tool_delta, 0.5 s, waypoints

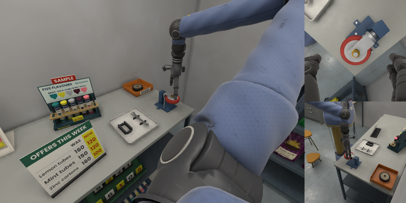R 145 414 753, 0 100 0, 7 0 100, 152, tips 0 -92 177, 15 90 178, -15 90 178. Base. Head -62 34. Camera 580, 0 56 83, 100 0 0

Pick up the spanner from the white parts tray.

R518486500500500437466t500519500i500477500m500476500 E500500
